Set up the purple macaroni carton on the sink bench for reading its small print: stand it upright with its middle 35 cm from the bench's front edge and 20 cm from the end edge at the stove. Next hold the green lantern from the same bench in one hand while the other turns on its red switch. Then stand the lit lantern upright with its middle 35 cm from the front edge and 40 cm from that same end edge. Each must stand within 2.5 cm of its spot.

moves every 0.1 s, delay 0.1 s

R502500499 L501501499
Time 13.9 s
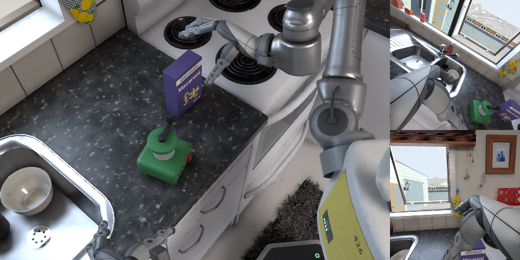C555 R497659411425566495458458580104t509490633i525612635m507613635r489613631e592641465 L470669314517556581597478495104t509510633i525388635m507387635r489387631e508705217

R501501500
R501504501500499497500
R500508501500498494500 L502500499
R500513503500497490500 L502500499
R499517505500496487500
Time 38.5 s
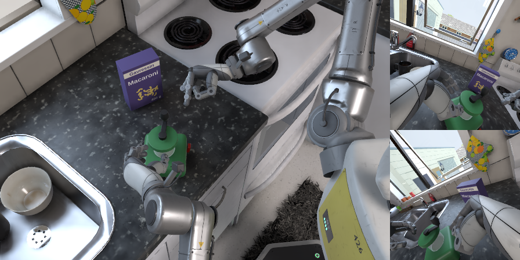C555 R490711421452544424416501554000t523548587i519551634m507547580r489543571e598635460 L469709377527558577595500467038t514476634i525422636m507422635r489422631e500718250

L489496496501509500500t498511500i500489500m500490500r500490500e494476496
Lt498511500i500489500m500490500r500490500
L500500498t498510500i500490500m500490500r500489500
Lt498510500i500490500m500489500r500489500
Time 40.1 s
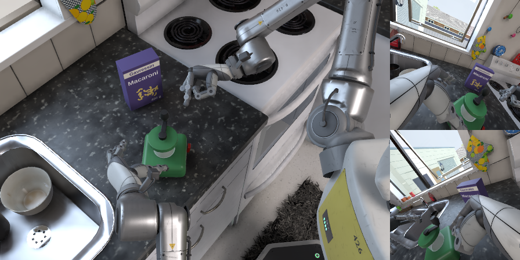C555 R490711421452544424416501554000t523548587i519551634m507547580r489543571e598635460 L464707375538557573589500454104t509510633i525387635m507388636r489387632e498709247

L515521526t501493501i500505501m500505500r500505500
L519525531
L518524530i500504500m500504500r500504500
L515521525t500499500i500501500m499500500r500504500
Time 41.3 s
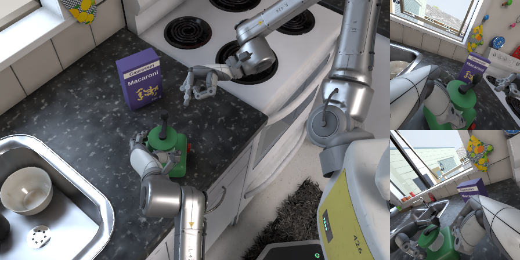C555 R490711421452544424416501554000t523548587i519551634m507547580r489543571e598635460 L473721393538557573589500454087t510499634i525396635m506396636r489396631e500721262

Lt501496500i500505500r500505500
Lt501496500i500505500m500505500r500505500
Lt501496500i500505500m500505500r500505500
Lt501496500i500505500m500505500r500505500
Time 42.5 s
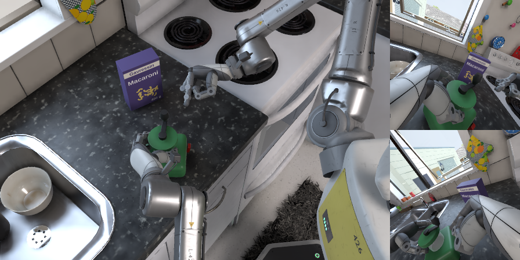C555 R490711421452544424416501554000t523548587i519551634m507547580r489543571e598635460 L473721393538557573589500454060t513486634i525406635m506414636r489415631e500721262

Lt501482498i499511500m500505498r500499500
Lt502470494i499517499m500509497
Lt502467493i499517499m500510498
Lt503466492i499518498m500512498
Lt503467492m500513498r500502500
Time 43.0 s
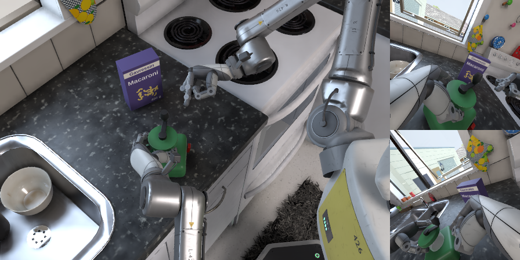C555 R490711421452544424416501554000t523548587i519551634m507547580r489543571e598635460 L474721393538557573589499454055t513483634i524409635m506415635r489415631e500721262

Lt502467491m500513497
Lt502466491
Lt502467491
R502503500501499500500 L501497500t502467492
R503513507504493499500 L501485500t502467492i500516499
R502524511506487498500 L501472499501497501500t502466492
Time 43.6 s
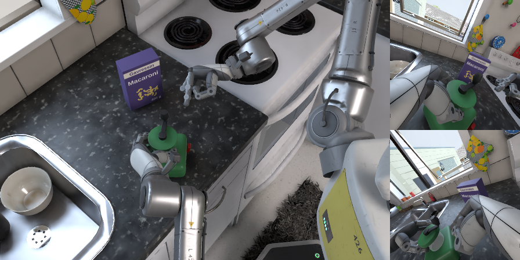C555 R491711421452545424416501554000t523548587i519551634m507547580r489543571e598635460 L473721393538557573589499454055t513483634i524410635m507415635r489417631e500721262

R493523500507486497500 L503471498500490501500t502466492
R486516486507488497500 L504477498500484501500t502466492
R489507486505493499500 L505485498501481500500t502466491
L506491498501481500500t502466491e504509517
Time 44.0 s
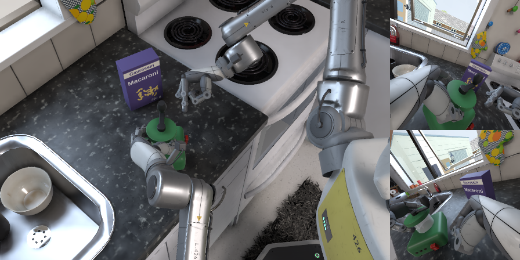C555 R488720421469553421407500537000t523548587i519551634m507547580r489543571e587636462 L473712393527558577594500467054t513483634i524411635m507415635r489417631e499720264

L506494499500481500500t502467491e504507519
R503500498500500500500 L506494499500481501500t502467492e503504521
L506495500500480501500t502467492e498492519
L505495500501480500500t502467492e496486519
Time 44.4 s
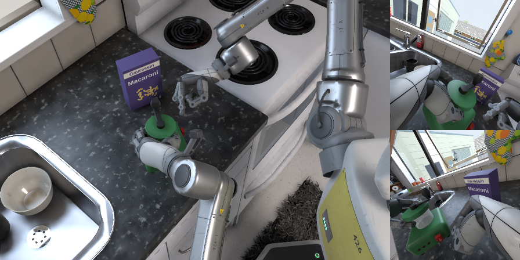C555 R487721420470554421406500535000t523548587i519551634m507547580r489543571e585637463 L474709393504557582600500495054t513483634i524411635m507415635r489417631e501724272

L505495500501481500500t501466491e498488523
L505495500500481500500t501467491e501492528
L505495500499481500500t501467492e503492530
L505495501499483501500t501467492e501486527
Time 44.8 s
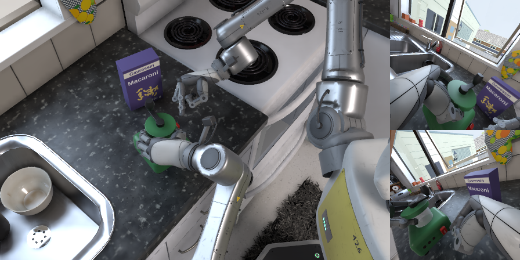C555 R487721420470554421406500535000t523548587i519551634m507547580r489543571e586637463 L474708393481557580597499524054t513483634i524411635m507415635r489417631e501720281

L504496500500489501500t501467492e499487516
Lt501467492i501515499e499493507
Lt501467492
Lt501467491
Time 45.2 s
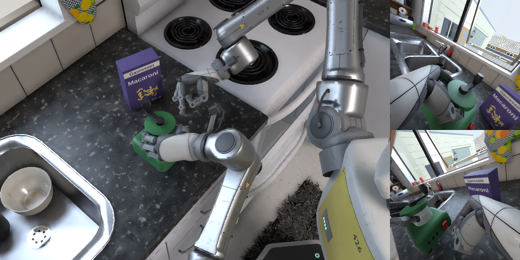C555 R487721420470554421406500535000t523548587i519551634m507547580r489543571e585637463 L474706393467557575592500540054t513483634i524411635m507415635r489417631e501717287

R500501498 Lt501467491
R495503493 Lt501467491m499513497
R489505487 Lt501467491
R489503487 Lt501467492
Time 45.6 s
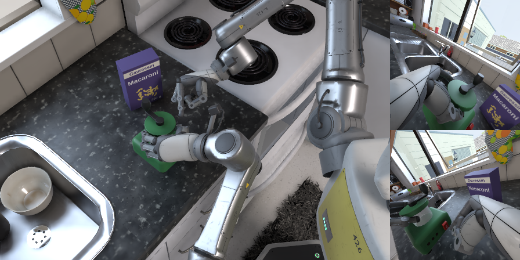C555 R486721419470554421406500535000t523548587i519551634m507547580r489543571e584638464 L475706393468557575592500540054t513483634i525411635m507415635r489417631e501717288

R492501489 Lt501467492
R496500491 L502498498t501467492
R498500492 Lt501467492
R499500495i500502501 Lt501467492r500505499
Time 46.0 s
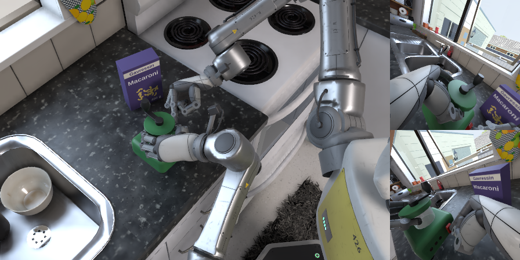C555 R481722414471554421406500535000t523548587i519550634m507547580r489543571e581642466 L474707393467557575592500540054t513483634i525411635m507415635r489417631e501717287

R501500498i499503501 Lt501467492
R506500503i499504501 Lt501467492
R511501509 Lt501467492m499513498
R514501512 Lt501466491r500502500
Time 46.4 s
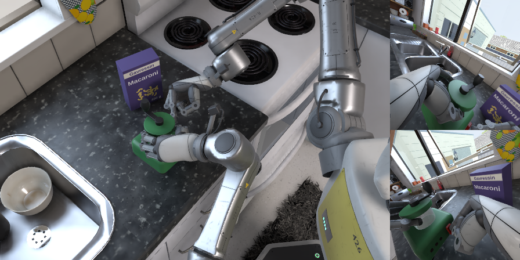C555 R482722415471554421406500535000t523548587i519551634m507547580r489543571e582642466 L474707393467557575592500540054t513483634i525411635m507415635r489419631e501717288

R514501512 Lt501466491r500500501
R509501507i500502501 Lt501466491
Lt501466491
Ri500501500 Lt501466491r500499500
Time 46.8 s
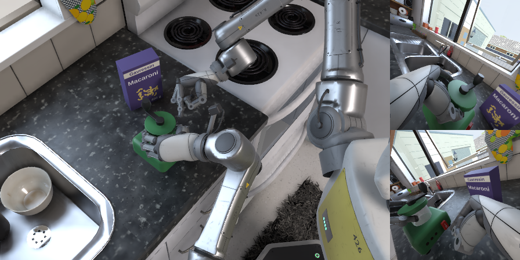C555 R486722419470554421406500535000t523548587i519551634m507547580r489543571e584638464 L474706393468557575592500540054t513483634i525411635m507415635r489419632e501717288

Lt501466491
R502498502 L498499499t501466491r500500499e498494500
R505489517 L481500506500501500500t501466491r500503499e493481496
R509480532 L461502514500502500500t501466491r500504499e492475498
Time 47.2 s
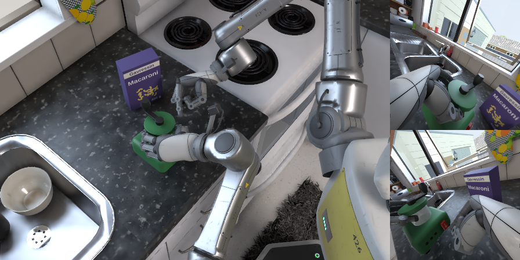C555 R486722420470554421406500535000t523548587i519551634m507547580r489543571e584638464 L474707393468557575592500540054t513483634i525411635m507415635r489418631e501717287

R510476539 L450502517500502500500t501466491e495479504
R510475541 L449503517501502501500t500466491r500501500e495476507
R510474541 L450503517501502501500t500466491i500515498e496473509
R511474540 L451502516501502501500t500466491e497469514
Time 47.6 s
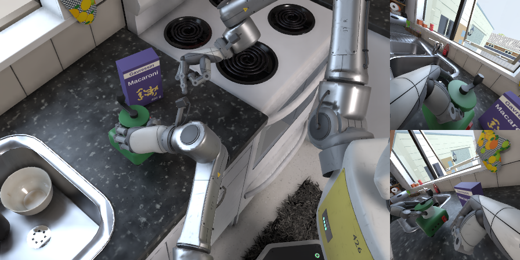C555 R489712436470554421406500535000t523548587i519552634m507547580r489543571e587628456 L454709402470558576593500537054t513483634i525411635m507415635r489419631e498707288

R511475541 L452502516501503501500t500466491e498464518
R510476539 L454504515t500466492e502463521
R508480532 L459507513500502501500t500466492e506468525
R506486522 L466510510t500466492e509479528
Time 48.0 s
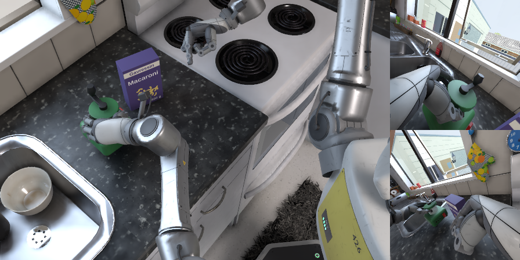C555 R493701454470554422406500535000t523548587i519552634m507547580r489543571e589623451 L433712410473557578594499533054t513483634i525412635m507415635r489419631e498694295

R504492511 L479512504501501501500t500466492e507490520
R503497502 L492511499t500466491i500514499e504495510
L500506497t500466491e502496506
Lt500466491
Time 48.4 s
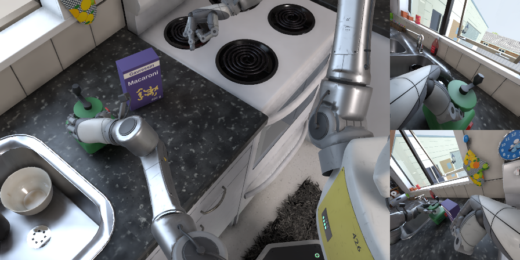C555 R494697461471554421406500535000t523548587i519552634m507547580r489543571e588622451 L422718414475557578595500530054t513484634i525412635m507415635r489419631e500688302

Lt500466491
Lt500466491
L502499497t500466491
L503502495503500499500t500466491
